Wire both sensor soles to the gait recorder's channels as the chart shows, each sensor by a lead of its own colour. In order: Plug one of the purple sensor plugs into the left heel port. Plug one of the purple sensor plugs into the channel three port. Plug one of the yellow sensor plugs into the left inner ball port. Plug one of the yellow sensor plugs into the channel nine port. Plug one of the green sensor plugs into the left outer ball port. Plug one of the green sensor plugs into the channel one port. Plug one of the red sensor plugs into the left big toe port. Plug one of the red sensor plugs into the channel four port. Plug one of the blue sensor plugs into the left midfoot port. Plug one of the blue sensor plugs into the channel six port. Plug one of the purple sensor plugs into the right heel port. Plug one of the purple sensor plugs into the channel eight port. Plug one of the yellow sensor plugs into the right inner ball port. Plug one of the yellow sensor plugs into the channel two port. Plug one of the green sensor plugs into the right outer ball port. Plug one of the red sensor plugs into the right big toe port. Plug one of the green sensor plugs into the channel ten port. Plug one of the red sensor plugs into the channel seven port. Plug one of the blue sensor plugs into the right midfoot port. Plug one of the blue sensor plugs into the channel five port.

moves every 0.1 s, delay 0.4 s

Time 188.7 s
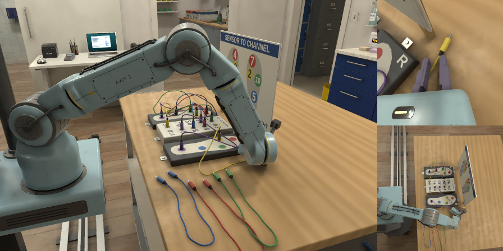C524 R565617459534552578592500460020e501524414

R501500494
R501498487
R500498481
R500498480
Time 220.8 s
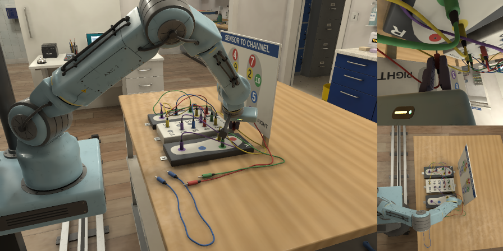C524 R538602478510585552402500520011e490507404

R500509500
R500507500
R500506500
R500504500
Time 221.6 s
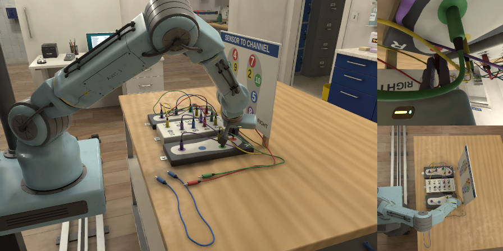C524 R538608477510585552402500520011e492511404

hold
R500506500
R500509500
R500511500
R500512500
hold
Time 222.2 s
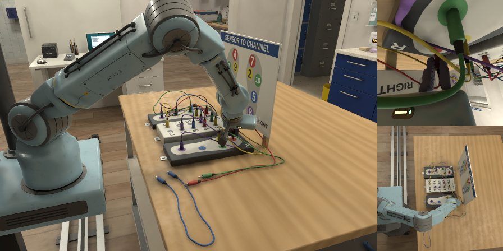C524 R538608477511585552402500520011e493511404

hold
R500503500
R500499500
hold
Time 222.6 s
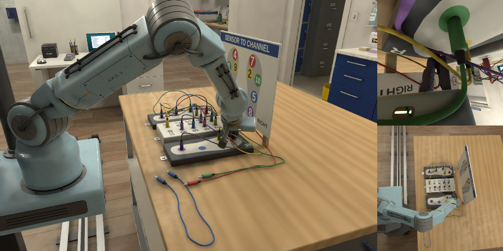C524 R538611477511584553402501520011e494513404

hold
R500499499500500500513
hold
hold
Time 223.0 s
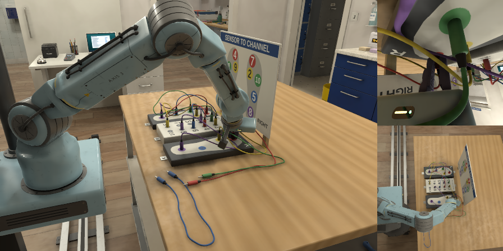C524 R538611477511585552402500520011e494513405

hold
R500498500
R498490499
R496480498
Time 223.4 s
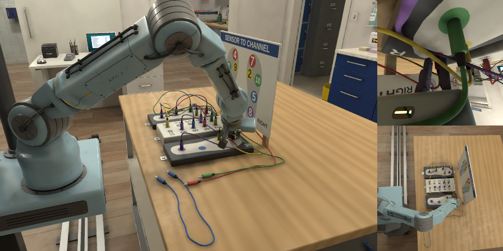C524 R538610477510585552402500520022e494513405

R497470499
R499461500
R499456499497500501500
R498456496494500501500
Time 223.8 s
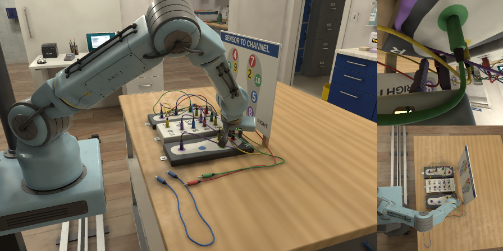C524 R537610477510585552402500520024e493511404

R496464488489501502500
R493475478485503504500
R492485472483505505500
R490492468482506505500
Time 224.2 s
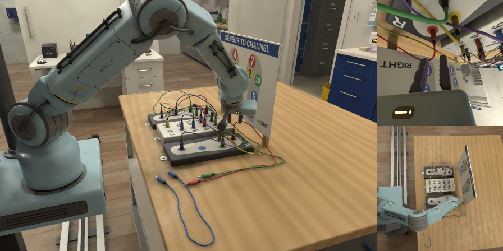C524 R536595477511585552402500520024e485501404

R489498468482507505500e486488513
R489502468483508505500
R490506468484510506500
R490508470485511506500
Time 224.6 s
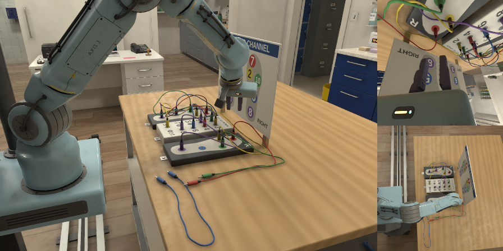C524 R534581468508594532403500525024e474490411

R491512474486512506500
R491515477487512507500
R492518479487513508500
R493518481488513508500
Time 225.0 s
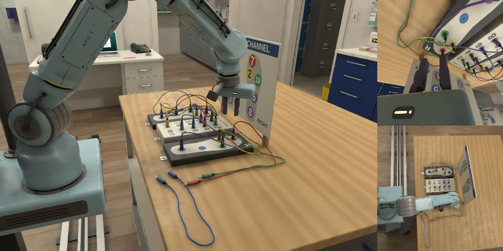C524 R529580454503600507407500537024e469485416

R493519485489514508500
R494520487490514508500
R495519490491514508500
R495519490491515508500
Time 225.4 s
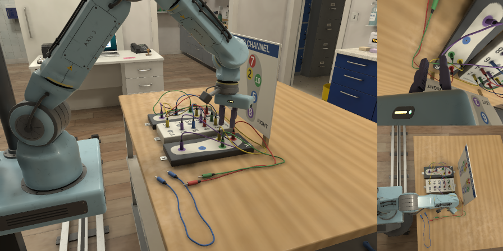C524 R525586444492599488415500553024e471487421

R495518491492515508500
R494518492493515509500
R495517493494515509500
R495516493495516509500
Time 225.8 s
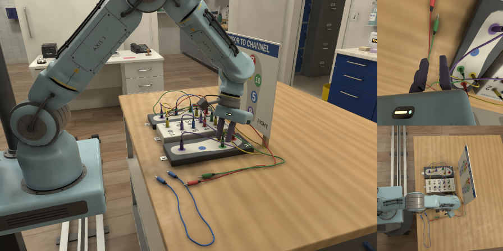C524 R523593439479595478427500568024e478493425

R495516494496516509500
R496515494496515508500
R498509496498509505500
R499502499500503502500
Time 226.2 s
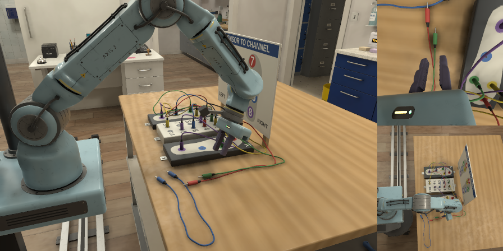C524 R520602435459588475447500585024e485502427

hold
hold
R492502497497500506497
R483503494495500513500
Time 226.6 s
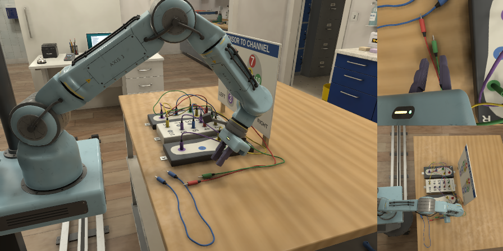C524 R519608432445581480466500594024e491509426

R480505492494501516500
R480506492494501516500
R484510494495501516500
R488514496495501515500
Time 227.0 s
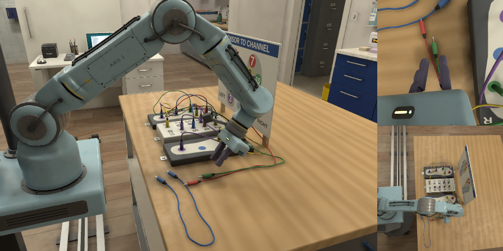C524 R517608432442579479466500594023e492510427

R493516497497500510500
R497515498
R502510498
R506504498
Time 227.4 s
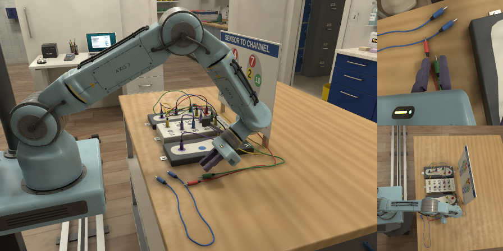C524 R509611429425561474468500595021e496518428

R509501499
R511500502
R509501503
R507501503
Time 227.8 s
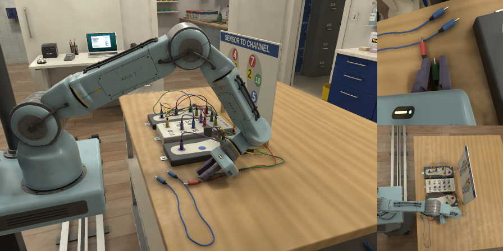C524 R508617428420553473468500595021e500526429

R503502502
R502503501500500500500
R501503500500500500479
hold
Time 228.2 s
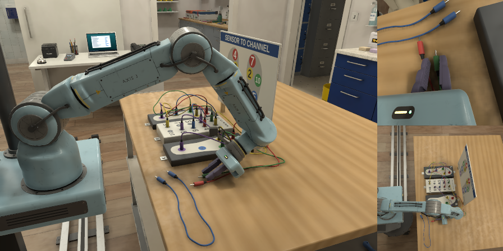C524 R511617428420553473468500595021e501528430

hold
hold
hold
hold
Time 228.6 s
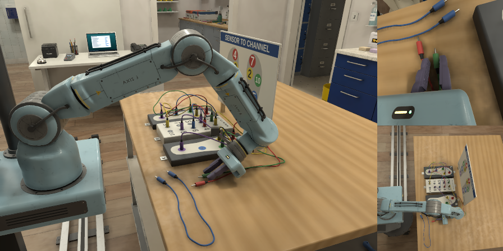C524 R512617428419553473468500595020e502529430

R500492502502502496500
R499480504503504492500
R498469506503507488500
R497466509504508485500
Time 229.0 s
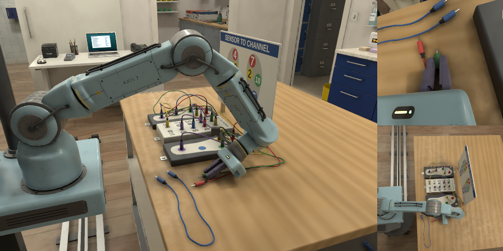C524 R513617428419552473468500595011e502529430

R497463510504509484500e470452488
R496462511503509484500e467454490
R496463512503508483500
R495463513502507482500
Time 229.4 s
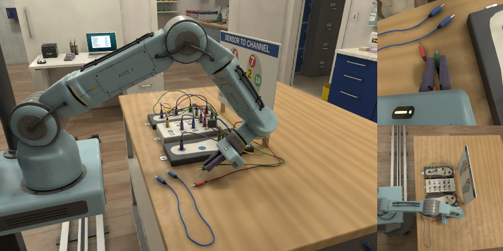C524 R512610430424562479474500596011e497519428

R493465517502507483500
R490470522502507483500
R486477529501506482500
R482485533500506482500
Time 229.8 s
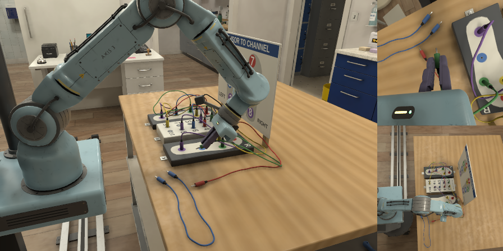C524 R510594435440580492486500599011e483498424

R481493535500506483500
R481497536500505482500
R480500537500504482500
R480500538500504482500
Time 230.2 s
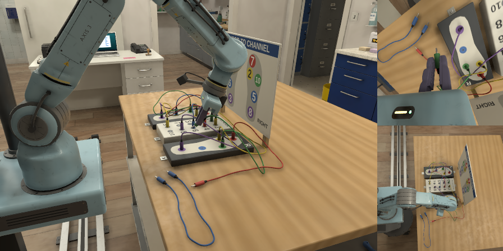C524 R506580444463593499496500600011e464483426

R480500538499504481500
R479500537498503481500
R480501535499502483500
R482502533499502484500
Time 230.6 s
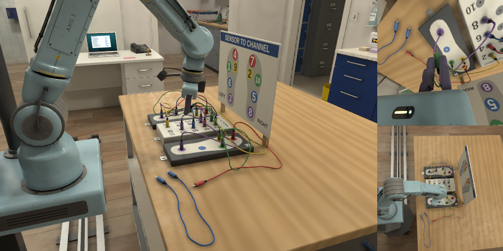C524 R497579460489599500504500600011e449475431

R486508527498502485500
R488516523498502485500
R491520519499501486500
R493522513499501487500
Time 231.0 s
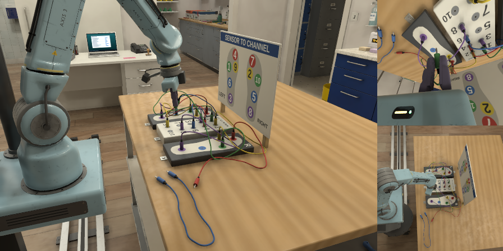C524 R488579476517599498509500600011e436472438

R497525507499501488500
R500525503499500489500e484517541
R500524501499500493500
R500521500500501496500
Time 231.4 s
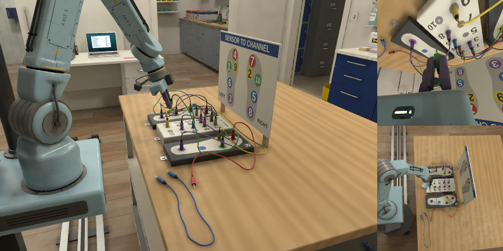C524 R484584485535593496511501599011e430474451

R500513499
R500504500
hold
hold
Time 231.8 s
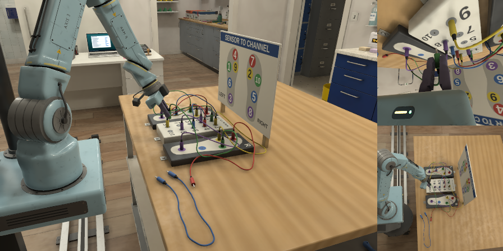C524 R482596489551586494510500599011e423481468

hold
R500505500
R500510499
R500510500
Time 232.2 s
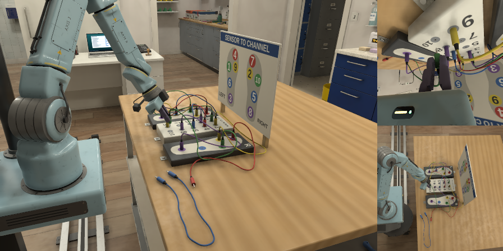C524 R483599488552585494511500599011e421484473

R500507500
R500507499
R500508499
R499509500
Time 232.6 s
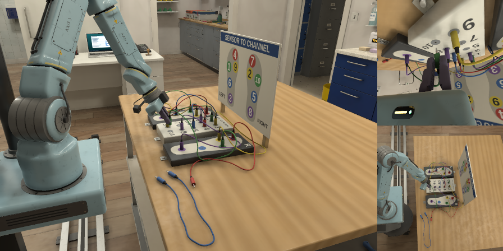C524 R483601488552585494511500599011e421486475

R499510500
R500511500e509506505
R500511500e512504502
hold
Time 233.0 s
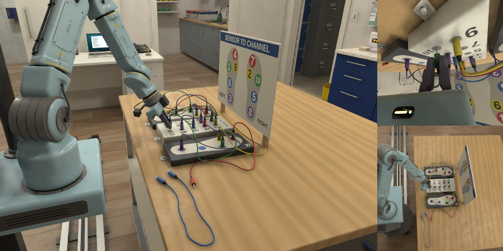C524 R483604488553585494511500599011e420489480

hold
R500502500
R500499500e504497496
R500498500
